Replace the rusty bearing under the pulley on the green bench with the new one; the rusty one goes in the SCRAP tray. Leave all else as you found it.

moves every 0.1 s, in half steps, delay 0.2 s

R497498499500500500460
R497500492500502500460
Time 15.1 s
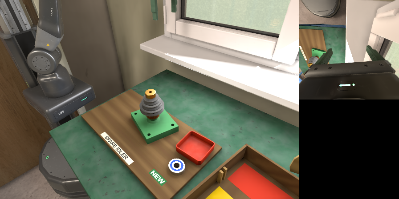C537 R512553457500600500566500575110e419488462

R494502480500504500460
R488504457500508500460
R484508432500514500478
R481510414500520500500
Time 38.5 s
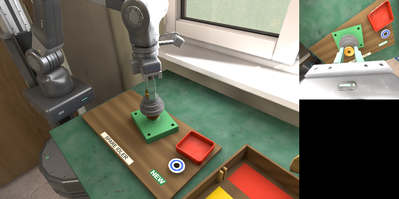C537 R494587371500600499544499410032e426496427

R498494501500392500500
R498494501500392500500
R498494501500394500500
R498494501500392500500
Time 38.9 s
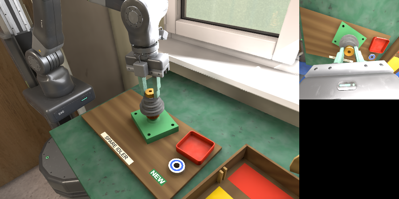C537 R494587371501600500596499472032e426496427

R498494501500392500500
R498494501500392500500
R498494501500392500500
R498494501500394500500
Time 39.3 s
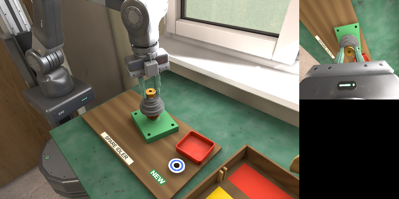C537 R494587371500600500586499551032e426496426

R498494501500394500500
R498494501500392500500
R498494501500392500500
R498494501499392498500
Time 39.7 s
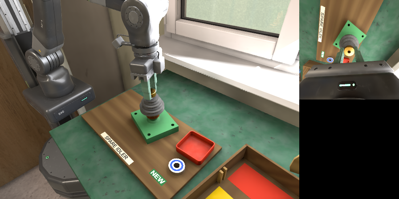C537 R494587371500600501521499598032e427496426

R499494503499392498500
R499494503500394500500
R499494503500394500500
R498494501499392498500
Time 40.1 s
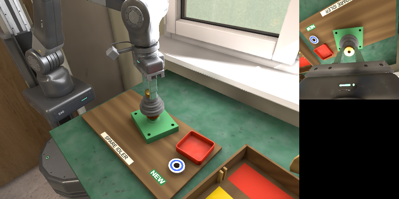C537 R494587370500600500442499582032e427496426

R498494501500392500500
R498494501500392500500
R499494503499392498500
R499494503500394500500
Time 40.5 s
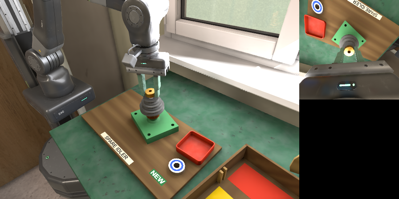C537 R494586370499600500401499513032e427496426

R499494503500394500500
R498494501500400500500
R498494501500438500500
R497494502500478500500
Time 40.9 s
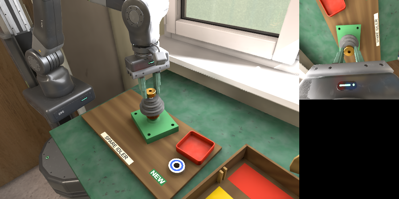C537 R494586370500600500422499437032e427496427

hold
hold
R497494502500500500511
hold
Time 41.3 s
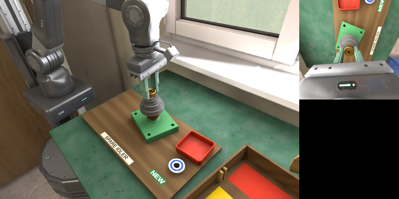C537 R494586370500600500435499424032e426496427

hold
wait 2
R500500500
R500500500500508500500
R498500501500544500500
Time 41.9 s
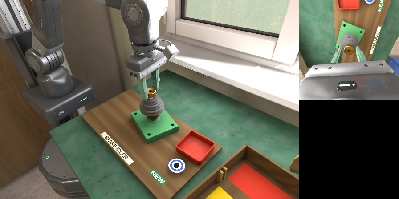C537 R493586371500600499435499424043e426496427

R498500501500580500500
R498502501500596500500
R498500501500598500500
R498500501500600500500
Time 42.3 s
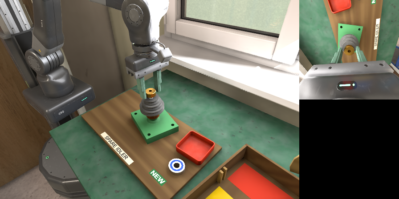C537 R494586371499600500410499456043e427496427

R498500501499600498500
R498500501499598498500
R498498501500598500500
R497498499500600500500
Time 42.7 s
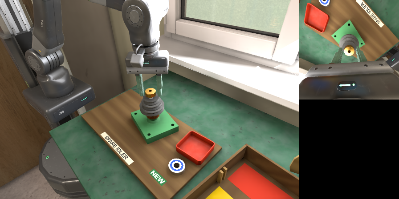C537 R494586371500600500405500531043e427496427

R497498499500600500500
R498498501500600500500
R498500501500598500500
R498500501500598500500
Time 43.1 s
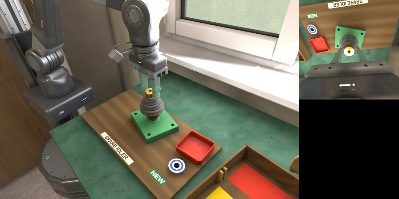C537 R494586371500600500452500588043e427496427

R498498501502600499500
R498498501500600500500
R498498501500598500500
R498498501500598500500
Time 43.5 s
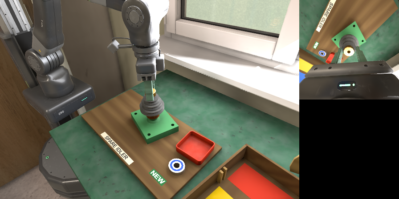C537 R494586371500600500526500596043e427496426

R497498499500600500500
R498498501499600498500
R498498501499598498500
R498498501500598500500
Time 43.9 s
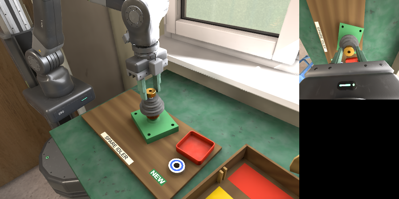C537 R494587371500600500586500552043e426496427

R498500501500592500500
R498500501500558500500
hold
hold
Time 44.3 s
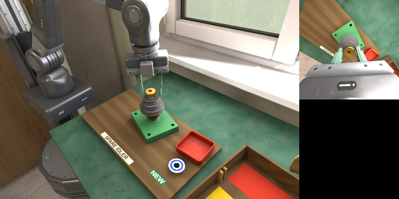C537 R494587371500600500599500485043e427496427

R498498501500500500460
R498498501500500500460
R498498501500500500460
R498498501500500500466
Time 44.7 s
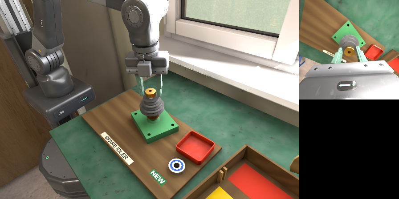C537 R494586371500600500598500481034e427496427

hold
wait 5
R497498499500458500500
R497496499500416500500
R498496501500402500500
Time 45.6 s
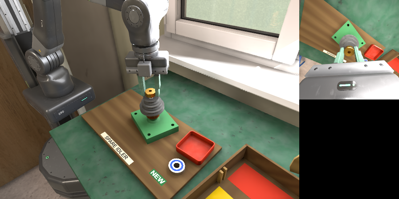C537 R494586371500600500600500494032e427496427

R498496501500400500500
R498494501500400500500
R500494500500400500500
R500494500500400500500
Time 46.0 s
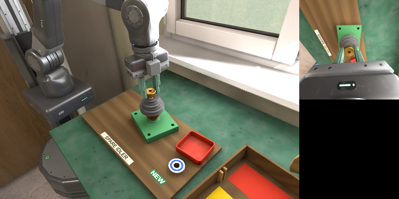C537 R493586371500600500576500565032e426496427

R500494500500402500500
R500494500500402500500
R501494502500400500500
R499494503500400500500
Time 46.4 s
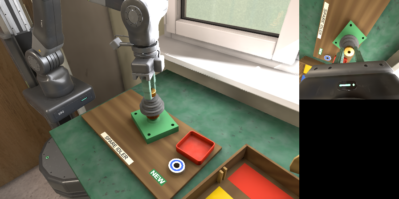C537 R493586371500600500511500599032e426496427

R499494503500400500500
R499494503500400500500
R499494503500402500500
R499492503500402500500
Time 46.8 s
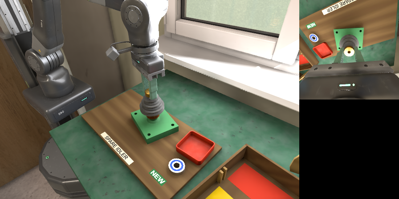C537 R493586370500600500439500579032e426496427

R499494503500400500500
R499498503500400500500
R499500503500402500500
R499500503500402500500
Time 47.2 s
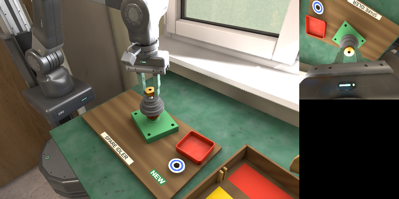C537 R494586370500600500401500515032e426496427

R498498504500400500500
R499498503500400500500
R498498504501408502500
R497498502501444502500
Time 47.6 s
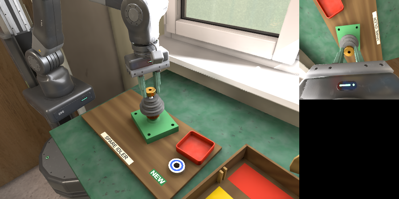C537 R494586370500600499418500443032e426496427

R497500502502480499500
hold
hold
R497486502
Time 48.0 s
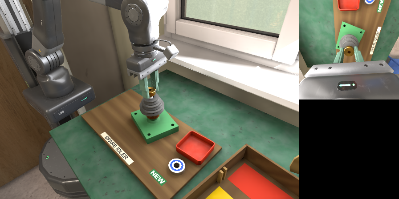C537 R494586370501600500435500424032e426496427

R491474504501504502500
R462470508500508500500
R435478510500512500500
R412492515500516500500
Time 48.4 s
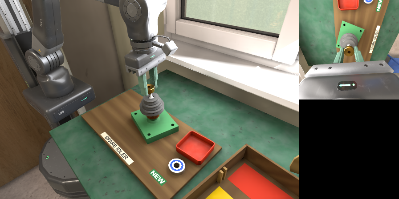C537 R490582371500600500433500425032e423493428

R403510516500518500500
R403532516500518500500
R413552514501520502500
R433572511501520502500
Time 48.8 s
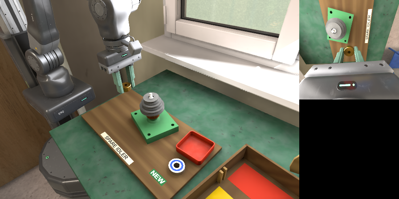C537 R470584375501600500424500435032e409486433

R451586509498520501500
R468592507498518501500
R482588505500514500500
R491566501500510500500
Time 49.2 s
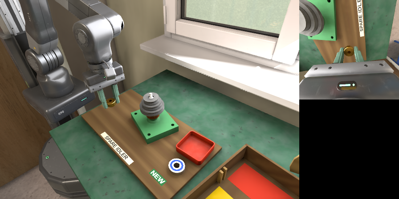C537 R459603376500600500415500447032e410487431

R496540501
R498518501
hold
hold
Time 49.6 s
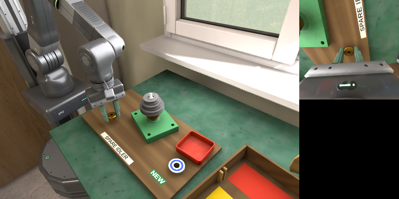C537 R458613377499600500413500451032e415490427

R498506501
R498514501
R498514501
R498510501
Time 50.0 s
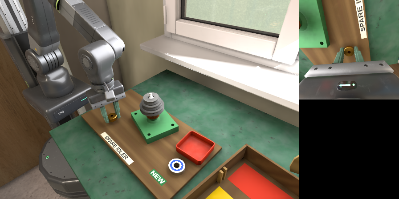C537 R458615377500600500413500451032e416491426

hold
R498500501
hold
hold
R498500501500502500522
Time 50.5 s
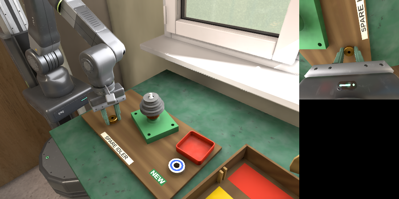C537 R458617377500600500413500451032e417491426

hold
hold
hold
hold
hold
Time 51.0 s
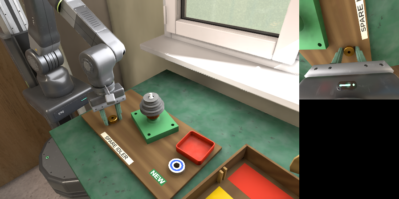C537 R458617377500600500413500451054e417491426

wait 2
R500484500
R501466502500500500540
R506440501500500500540
R513418498500500500540
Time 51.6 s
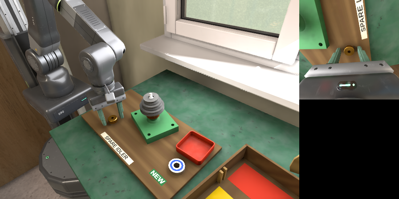C537 R458613377500600500413500451054e415490427

R527408497500500500540
R542410494500500500540
R559422492500500500526
R576436488
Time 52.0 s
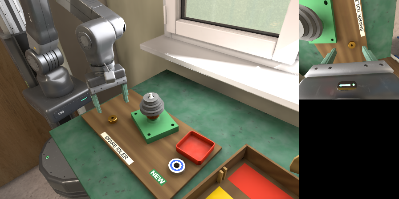C537 R464594376500600500413500451094e410486432

R588456485
R593474484
R585490487
R573502490
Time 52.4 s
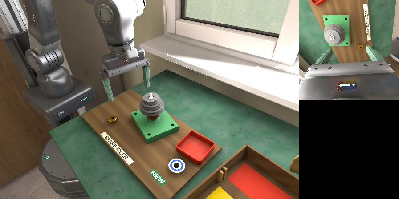C537 R483584372499600500413499451110e419491429

R543512493
R515518497
R500512500
hold
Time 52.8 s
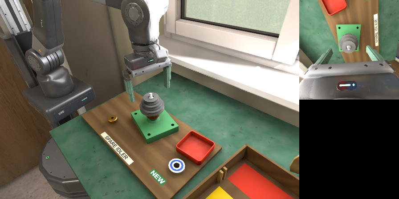C537 R494586371499600500413499451110e427496427

hold
R498498501
R498500501
R498512501
R498526501
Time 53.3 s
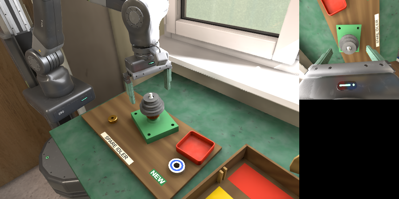C537 R494587371500600500413500451110e427496426

R500544500
R500554500
R498548501
R498532501
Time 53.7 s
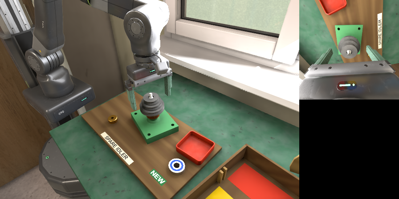C537 R494596371499600500413500451110e430498425

R498516501
hold
hold
R497498499500500500460
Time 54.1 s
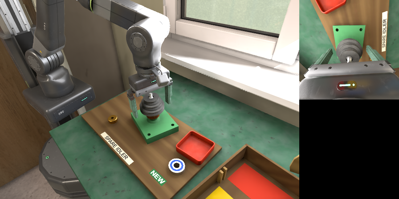C537 R494601371499600500413500451110e431500424

R497498499500500500460
R498498501500500500460
hold
R498498501499500498460
R498498501499500498460
R498498501500500500490
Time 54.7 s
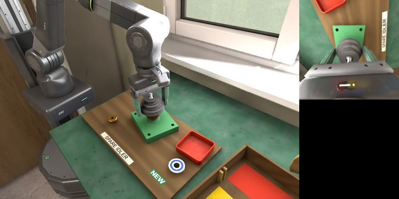C537 R494601371500600500413500451078e431500424

R498498501500500500490
R498498501500500500490
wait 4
R498482501
R498466501
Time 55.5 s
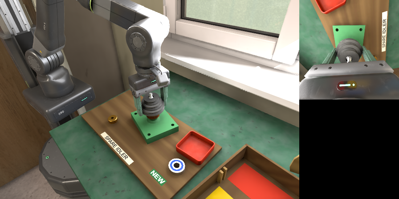C537 R494601371500600500413500451077e431500424

R498446501
R498434501
R500428500
R498428501
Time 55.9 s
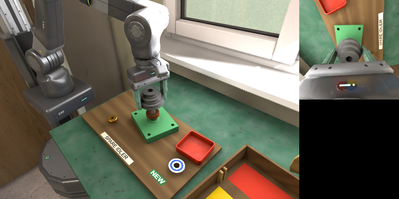C537 R494591371500600500413500451077e428497426

R491430508
R483438521
R468460543
R454484561
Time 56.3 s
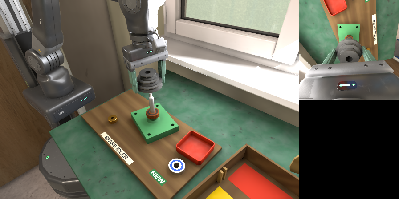C537 R492576373500600500413500451077e423493429

R443500574
R440514580
R447542571
R457568558
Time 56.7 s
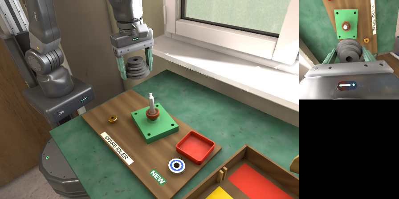C537 R481576388500600499413500451077e410485439

R471588539
R481596525
R487598513
R493590507
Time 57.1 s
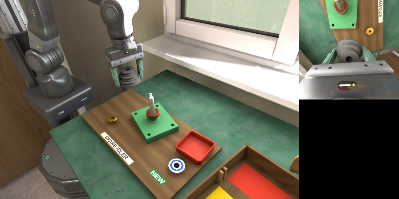C537 R474595398500600500413500451077e411485441

R496566505
R497540502
R497516499
hold
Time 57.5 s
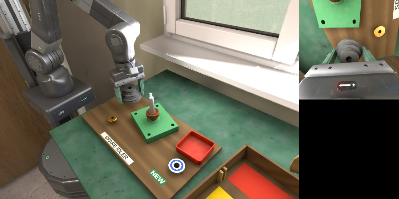C537 R473611399500600500413500451077e419489438

R498496501
hold
hold
R500504500
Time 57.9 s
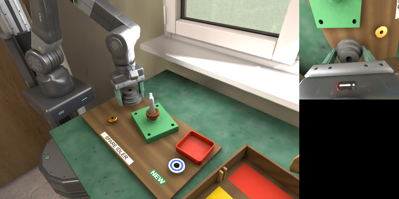C537 R473612399500600500413500451077e419489438

R498512501
R498512501
R498508501
R497504499
hold
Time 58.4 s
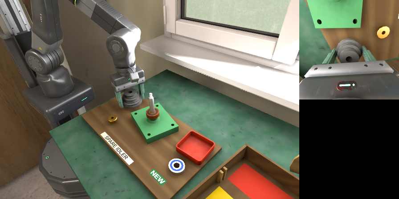C537 R473615399500600500413500451077e421490437

hold
R497500499500500500533
hold
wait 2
R498500501
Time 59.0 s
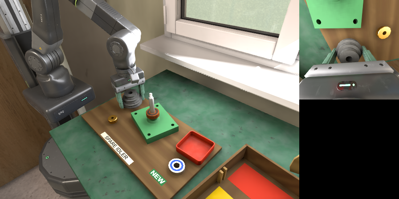C537 R473615399500600500413500451079e421490437

hold
hold
hold
R498486501
R501470497496500498460
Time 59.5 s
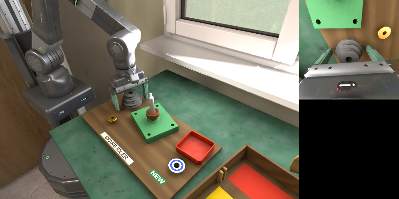C537 R473615399500600500413500451110e421490437

R507448486491500494460
R518432473484500491460
R535434451481500489500
R548448432477500487500
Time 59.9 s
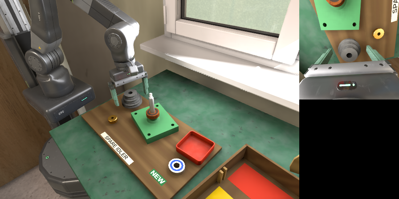C537 R475605395504600493413500451110e415487440

R556468422474500486475
R558482421477500487500
R551496428481500489500
R541506442484500491500
